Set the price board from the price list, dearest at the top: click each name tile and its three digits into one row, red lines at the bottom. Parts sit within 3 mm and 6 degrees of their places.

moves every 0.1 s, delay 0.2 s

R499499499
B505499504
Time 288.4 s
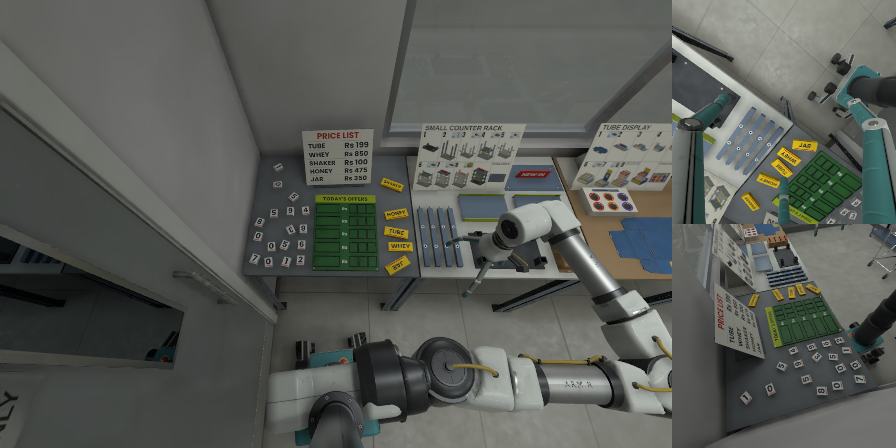C563 R604728326500600500401500488175t500404700i583548700m417548700e641656246

B516496515
B531493529
B544490540
B553489547
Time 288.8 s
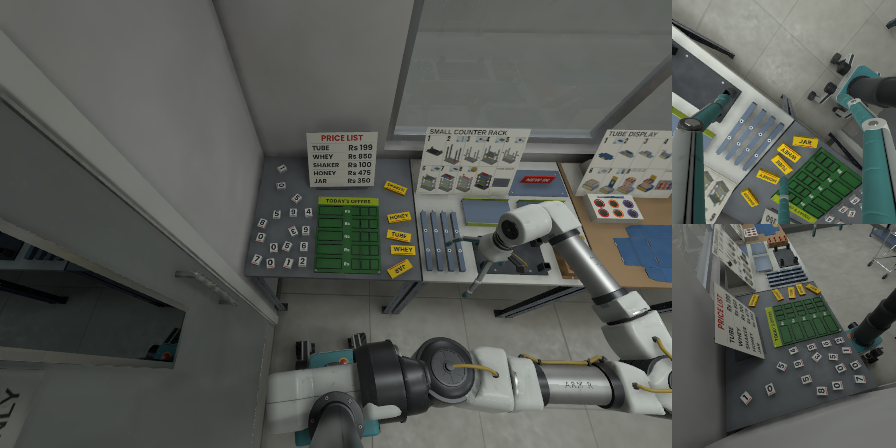C563 R604727328500600501401500488175t500404700i583548700m417548700e642656248

B555488549
B550490545
B540492537
B527495525
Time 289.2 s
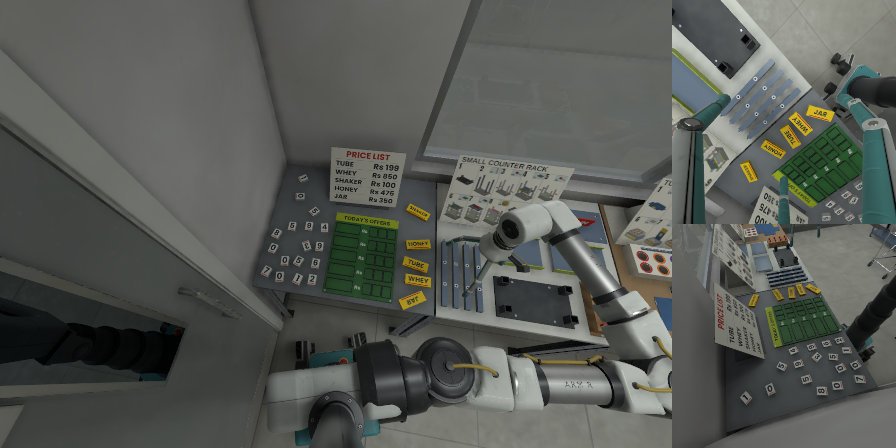C563 R603728326499600500401499488175t500404700i583548700m417548700e640656244

B512498511
hold
R498497495
hold
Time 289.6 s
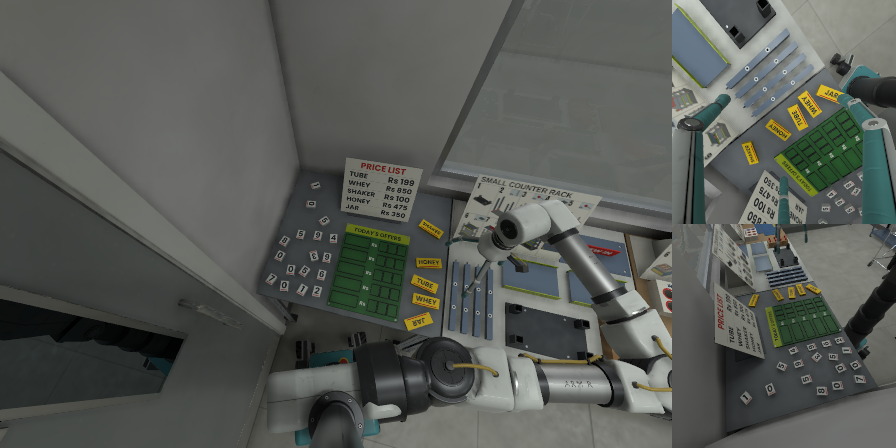C563 R603728326500600500401500488175t500404700i583548700m417548700e640656245

hold
hold
hold
hold
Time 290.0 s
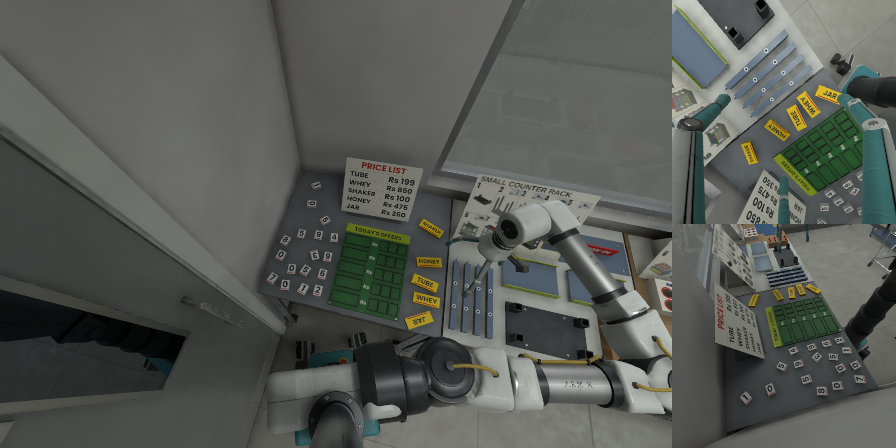C563 R604728326500600500401500488175t500404700i583548700m417548700e641656246

hold
hold
R497501498500498500500t500505500i495497500m505497500
R495505496500495500500t500511500i491495500m509495500
R491512493500491500500t500512500i490494500m510494500
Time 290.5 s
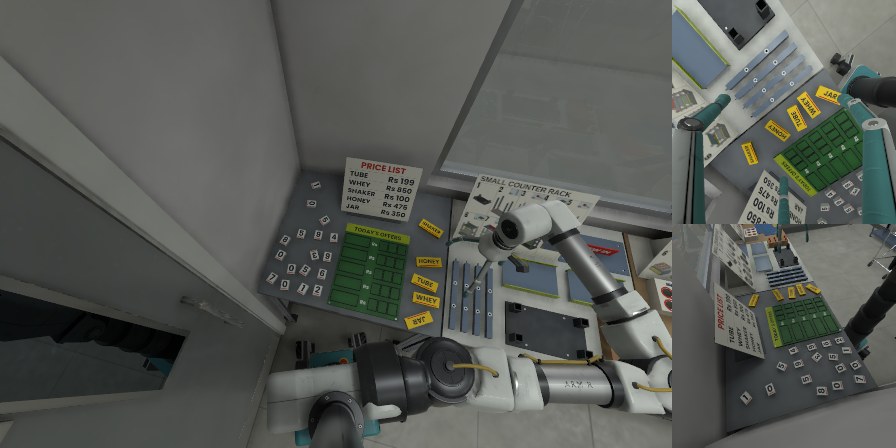C563 R604728326500600500401500488175t500404700i583548700m417548700e641656246

R487519491500486500500t500511500i490495500m510495500
R482529487500480500500t500511500i490495500m510495500
R478538484500475500500t500511500i491495500m509495500
R476543482500471500500t500511500i491494500m509494500
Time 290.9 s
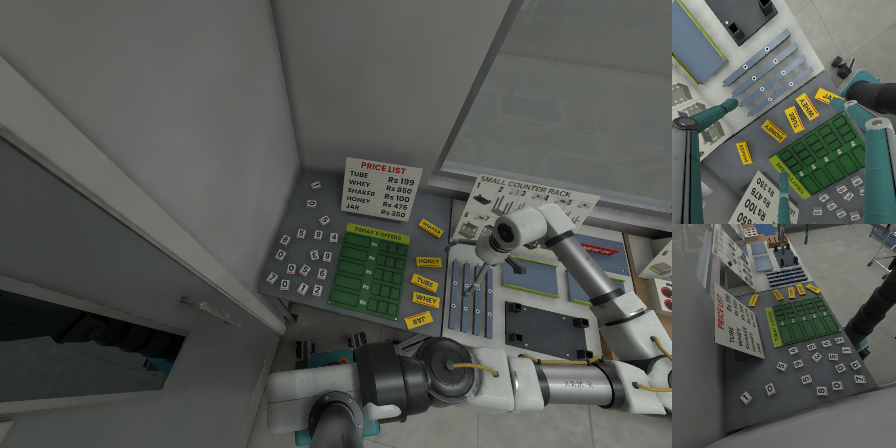C563 R601732325500600500403500478148t500419700i570540700m430540700e641656245

R475546482500469500500t500511500i491494500m509494500
R475548483500468500500t500511500i491494500m509494500
R475549483500468500500t500511500i490495500m510495500
R476550484500468500500t500511500i490495500m510495500
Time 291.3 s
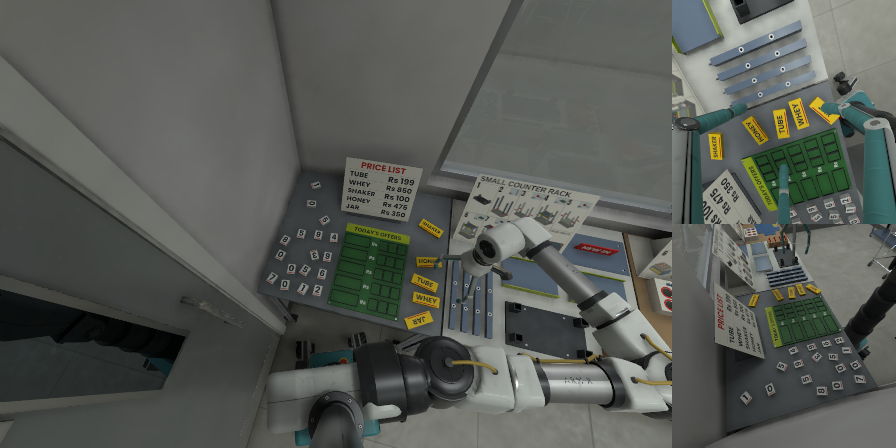C563 R594746320500600500414500449119t500435700i558533700m442533700e641655247

R477550485500468500500t500511500i490494500m510494500
R479552487500469501500t500511500i490494500m510494500
R482552489500469501500t500512500i490494500m510494500
R485550491500471501500t500501500i499499500m501499500
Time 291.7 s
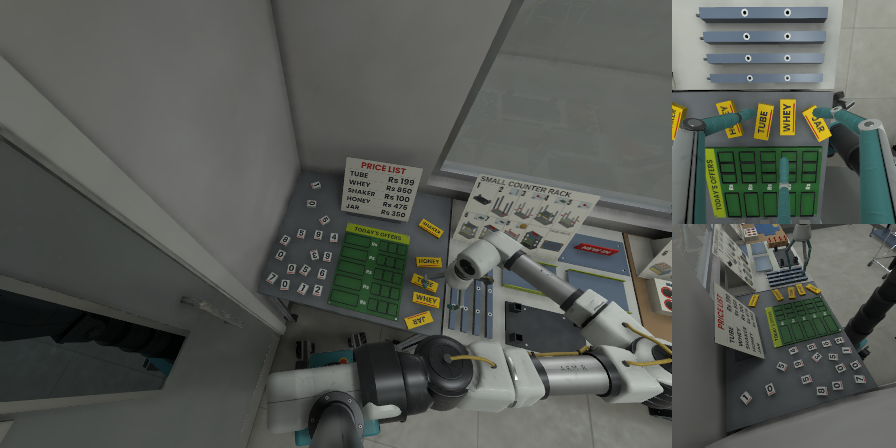C563 R587762315501600499437500422091t500449700i545526700m455526700e641657255

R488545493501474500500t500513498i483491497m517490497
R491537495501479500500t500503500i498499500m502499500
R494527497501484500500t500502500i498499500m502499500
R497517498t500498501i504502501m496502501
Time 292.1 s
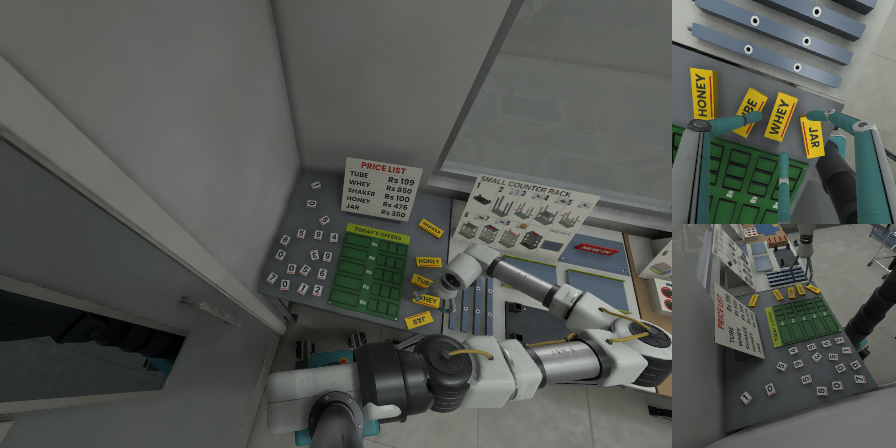C563 R583778313500600500464500407062t500461699i532519698m468518698e640661263

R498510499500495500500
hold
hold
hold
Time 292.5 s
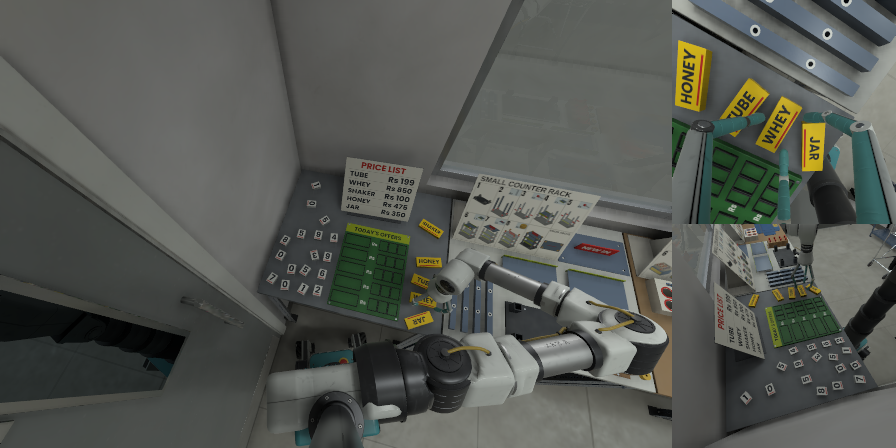C563 R582784312500600500474500403067t500461700i535520699m465520699e640663266

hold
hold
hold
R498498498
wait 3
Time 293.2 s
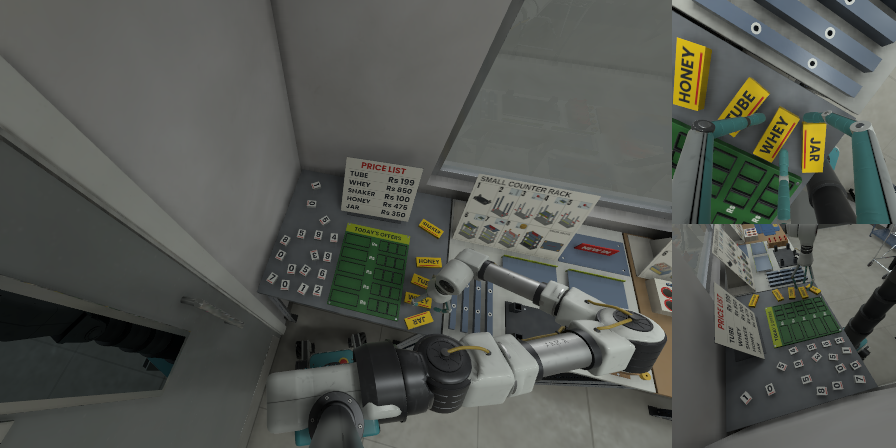C563 R582784312500600500475500403067t500461700i535520699m465520699e640663266

R498496499
R497493499
R491491500
R484492500
R476495501
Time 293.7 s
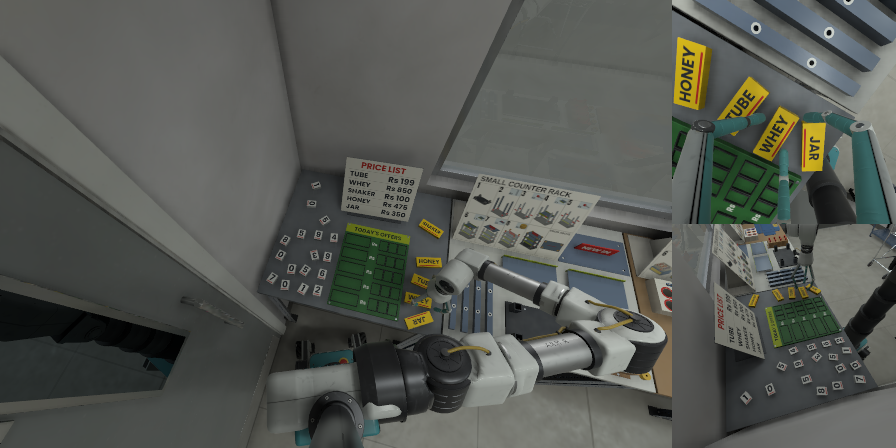C563 R582783312500600500475500403067t500461700i535520699m465520699e640663266

R472499502
R475502502
R482505500500501500500
R490506499
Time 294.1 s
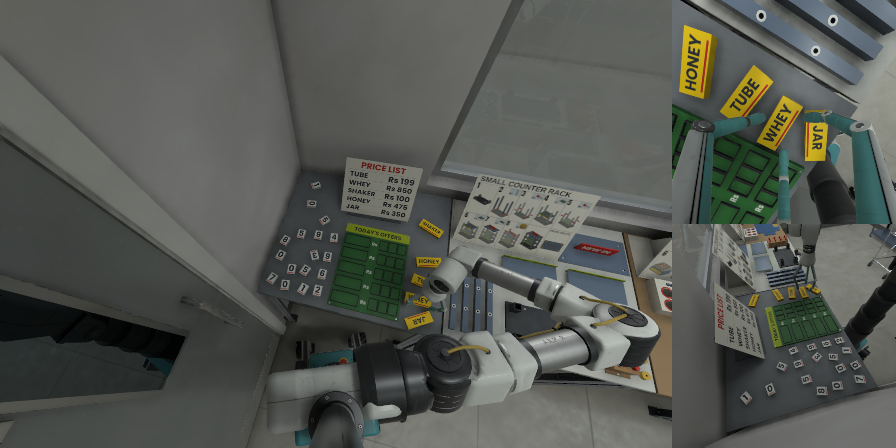C563 R575782313500600500475500403067t500461700i535520699m465520699e639666271

R495505499
hold
hold
hold
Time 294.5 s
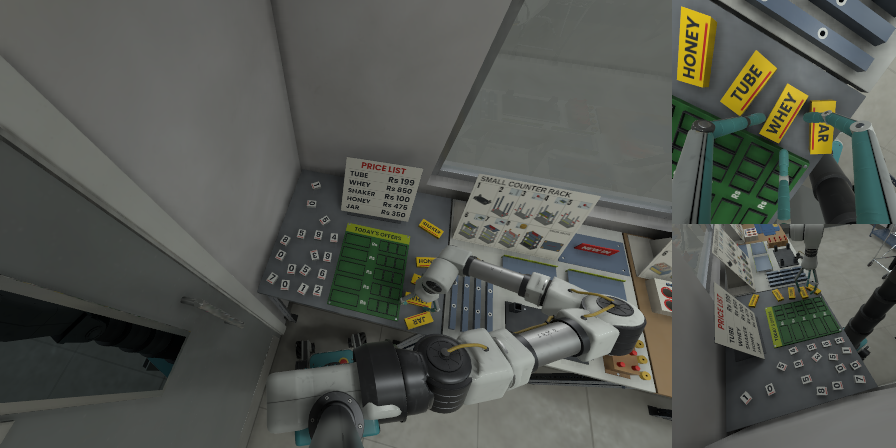C563 R572784313500600500474500404067t500461700i535520699m465520699e638667274

hold
R499505499
R499511500
R499514500500499500500
R499513500
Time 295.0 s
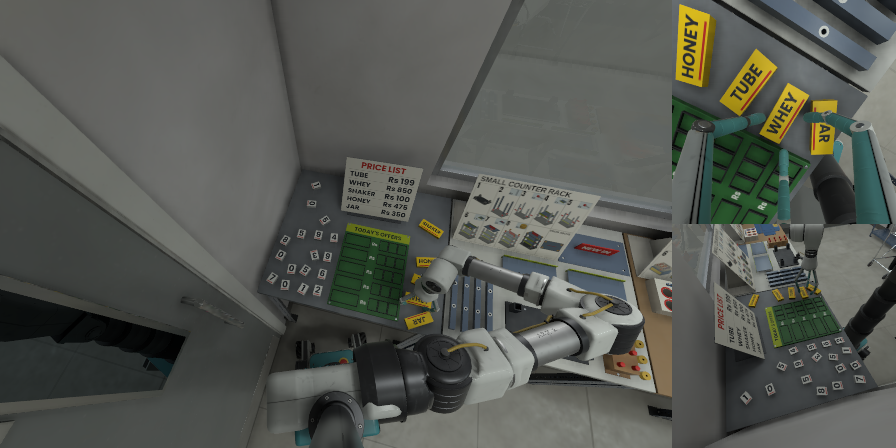C563 R572785313500600500474500404067t500461700i535520699m465520699e638668275

R499510499
R499506499t500503500i498499500m502499500
R500503498t500505500i496498500m504498500
R501500498t500505500i496498500m504498500
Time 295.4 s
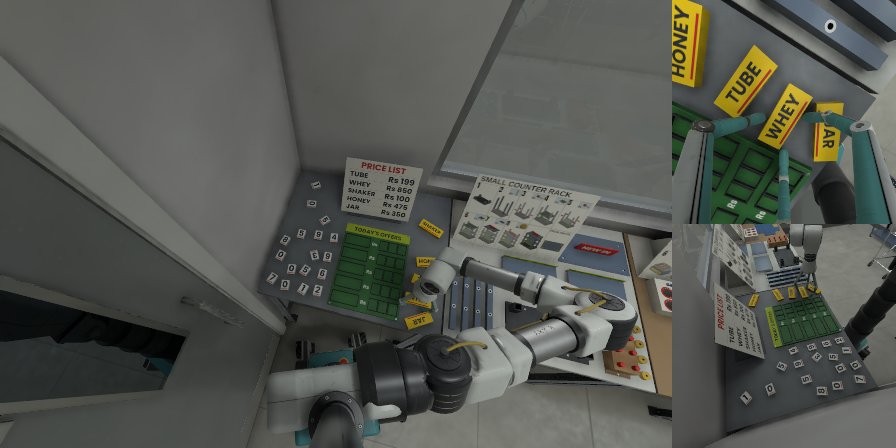C563 R572789313500600500475500403066t500461700i535520699m465520699e637670277

R501498498i496497500m504498500
R500495499t500506499i494496499m506497499
R499489499t500519495i478487494m522487494
R498482500t500530490i465480487m535479487
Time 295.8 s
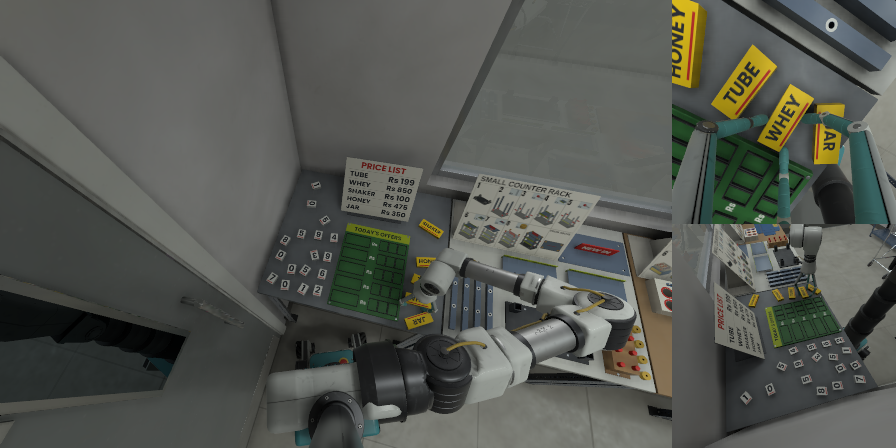C563 R572790313500600500475500403056t500466700i530518699m470518699e637669276

R493473505t500525493i474482491m525482491
R486468514t500517496i491488497m509488497
R473471528t500512497i510492502m490492502e492502526
R462479541t500509498i515494503m485494503e484508546
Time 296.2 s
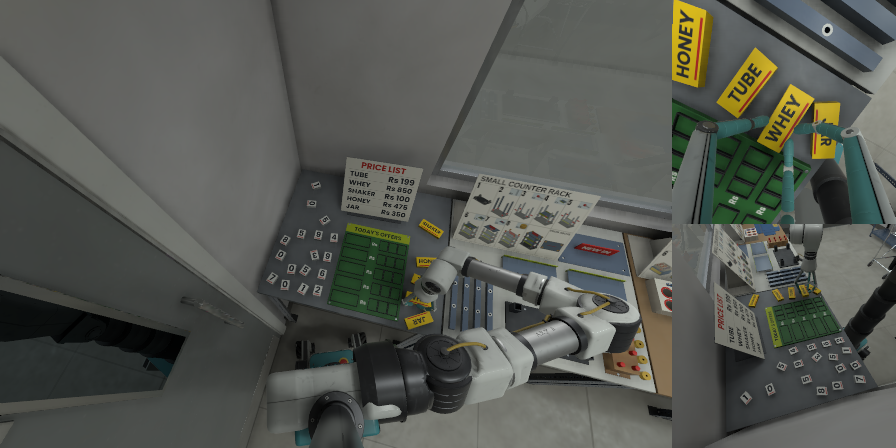C563 R571784314500600500475500403032t500468699i508515695m491515695e638668275

R454487550t500507499i517495503m483495503
R450493554t500506499i514497502m486497502
R448496554501499499500t500505500i508498501m493498501
R448498554t500504500i503500500m497500500
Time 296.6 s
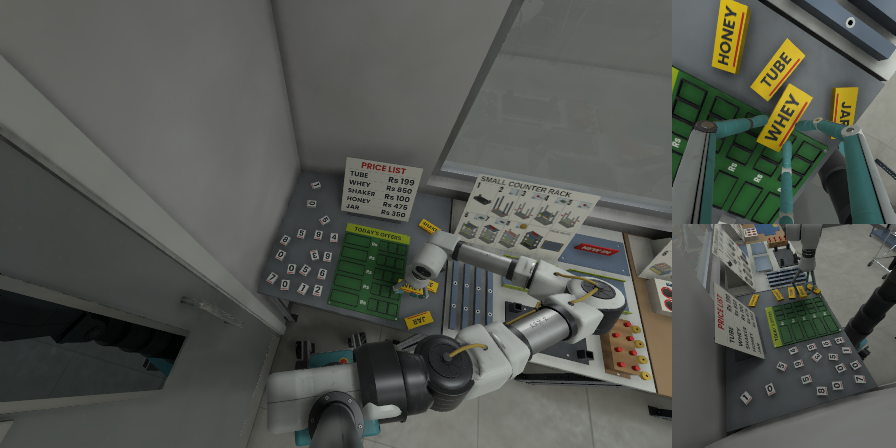C563 R560778327500600500475500403045t500467699i522515698m478515698e631671292

R448498555t500503500i502500500m498500500
R448499555t500502500i502501501m497501501
R448498555t500501500i503500501e455510549
R448498554i503500500e452509546
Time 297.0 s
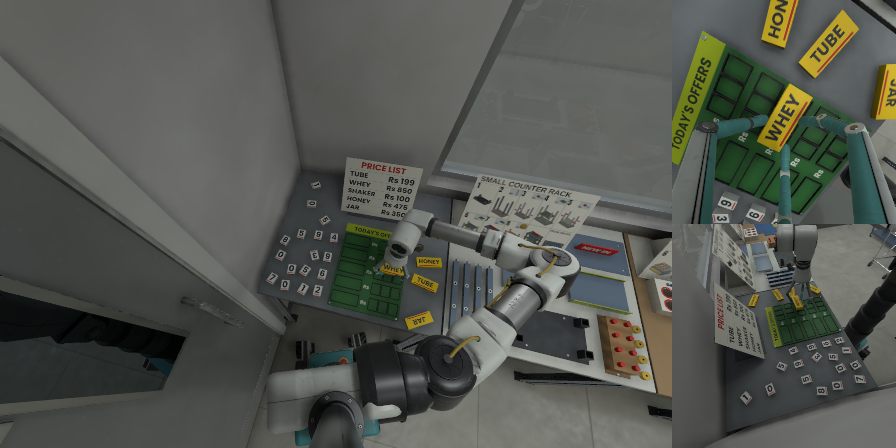C563 R545778344501600500475500403050t500467699i526517699m475517698e618677311

R449498553t500501500i500498500m500498500e451508542
R451499551t500499500i501499500m499499500e450508538
R456502545e455508531
R463504538t500499500
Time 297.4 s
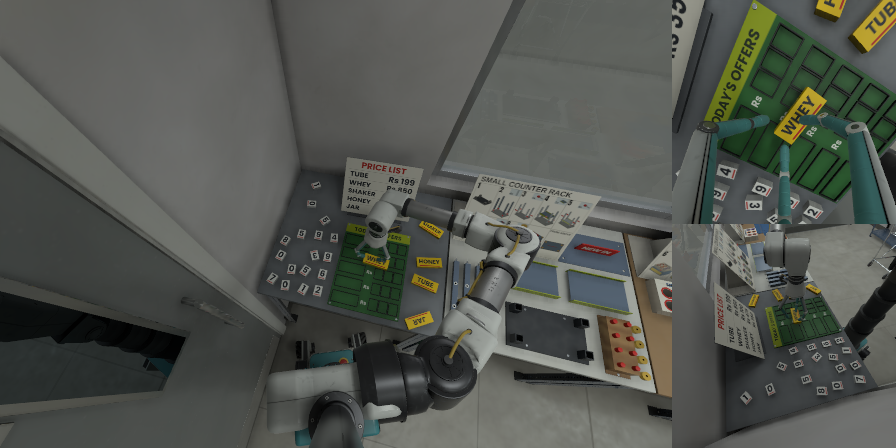C563 R529778361501600500475500403052t500468699i528516699m472516699e602680325

R473507527
R483509517
R491508509
R496506503
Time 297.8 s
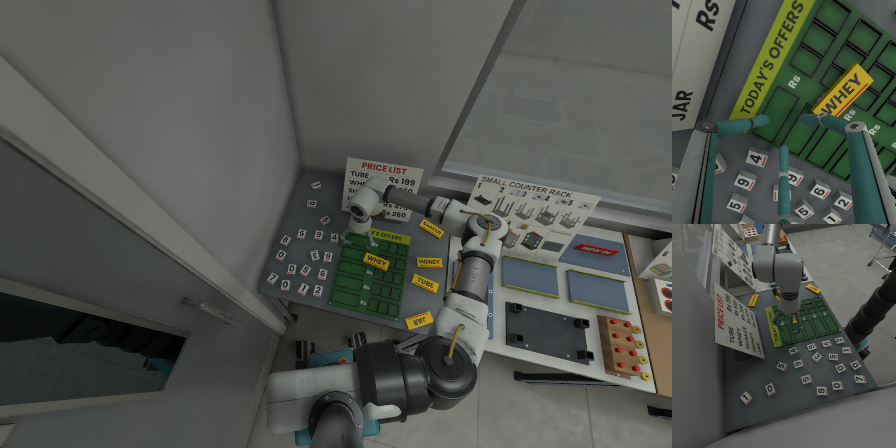C563 R518780373501600500475500403053t500467699i529516699m472516699e592682332

R498503500500499500500
hold
R499500499
hold
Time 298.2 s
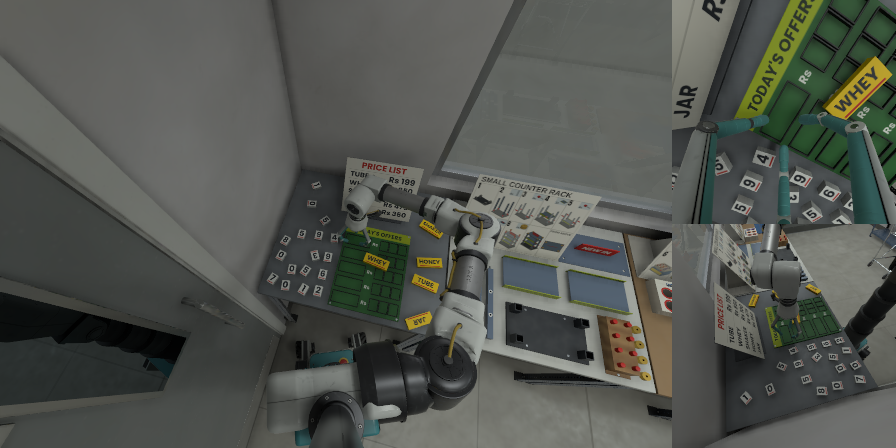C563 R517782375500600500476500403053t500467699i529516699m472516699e590683332

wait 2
R499495499t500494500i505503500m495503500
R500491498500501500500i506504500m494504500
R503483495500503500500t500495500m495503500
R507478490500504500500
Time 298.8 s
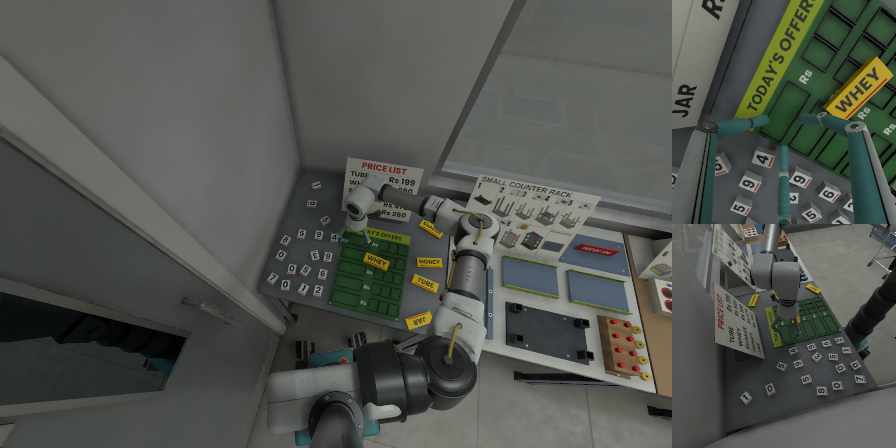C563 R517782375500600500476500403059t500464699i531517699m469518699e590683332

R515476479501506500500
R524478467501507500500
R532484457500508500500
R537491451500509500500
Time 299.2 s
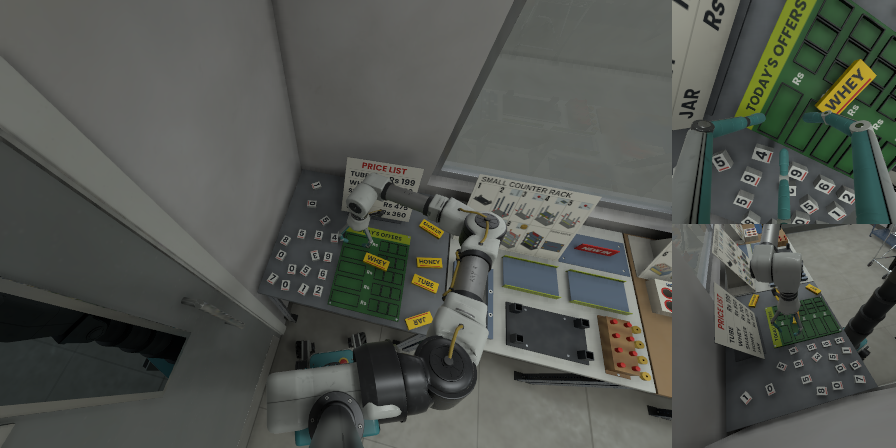C563 R520776371500600500472500404066t500461699i534520699m466520699e597679329

R536496452499508500500
R531499457499507500500
R523501466499506500500e527494476
R516502475
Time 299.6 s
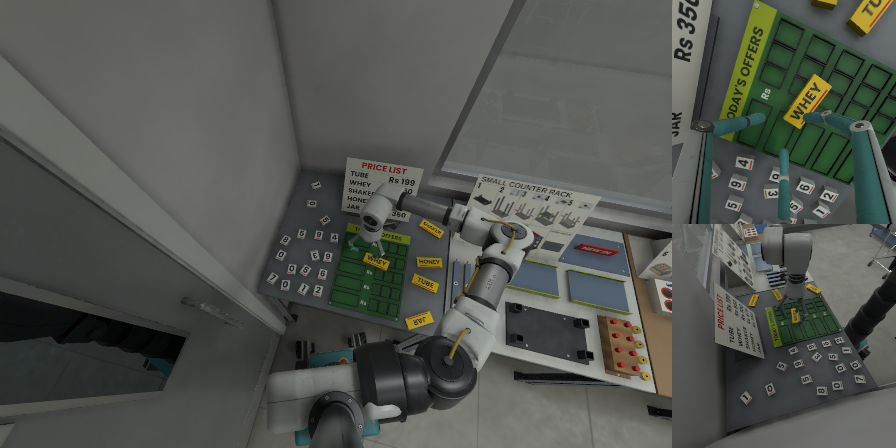C563 R531773357500600501463501407066t500461699i534520699m466520699e610678320

R509503485500503500500
R504503493
hold
hold
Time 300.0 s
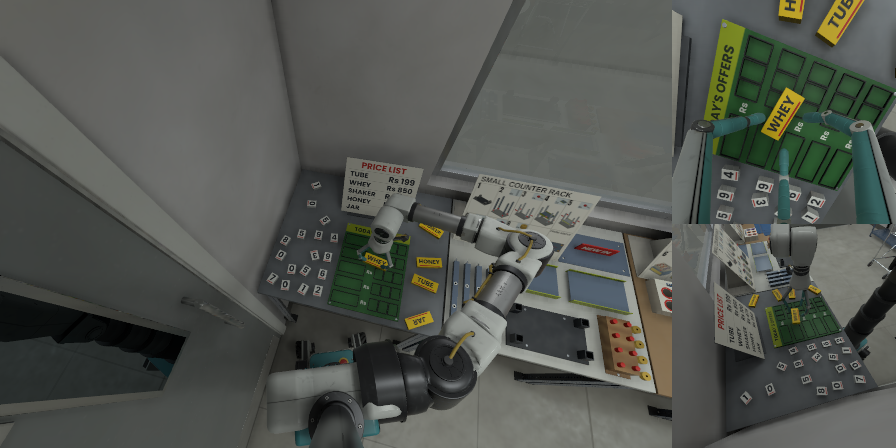C563 R536774350500600501459500409066t500461699i534520699m466520699e614676316

hold
hold
R500508499499499500500
R500517499498499500500
R500525499
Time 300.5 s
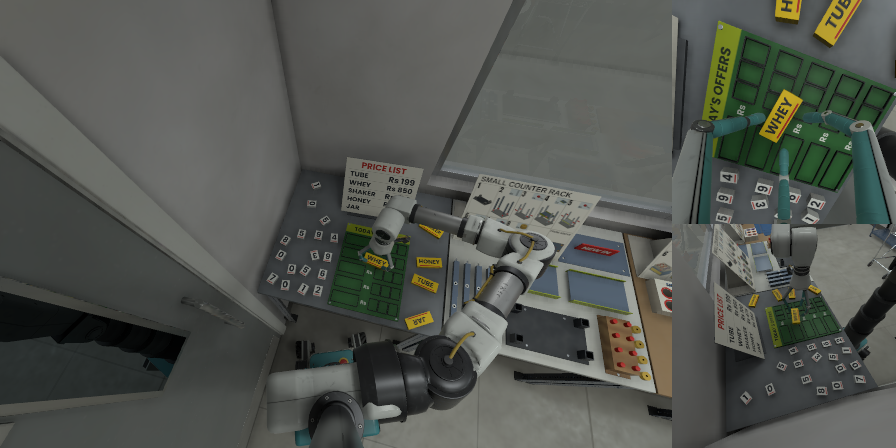C563 R536774350500600501458500409066t500461699i534520699m466520699e614677315

R500528500
R499523500
R499517499
R499510499500500501500
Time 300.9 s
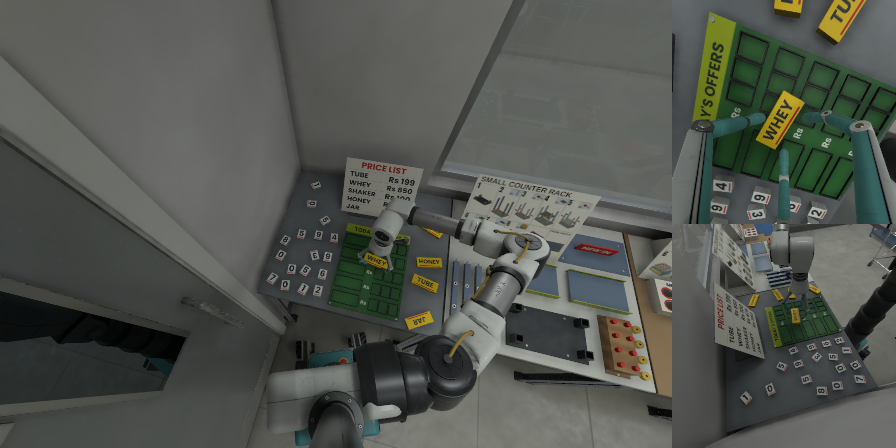C563 R537782350500600499459499409066t500461699i534520699m466520699e613681316

Rt500503500i498499500m502499500
R500502498t500505500i496498500m504498500
R501500498t500505500
R500498498t500504500i496498500m504498500
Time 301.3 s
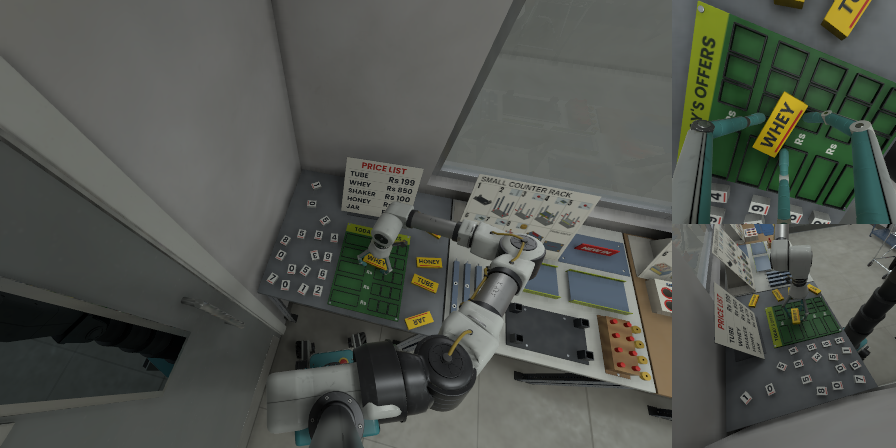C563 R537786350499600498459498409064t500462699i534519699m467519699e613682316

R500496499t500511498i486492497m514492497
R499491499t500525493i469482490m531482490
R498485500t500533489i462477485m538477484
R494480506500498499500t500525493i482483493m519483492
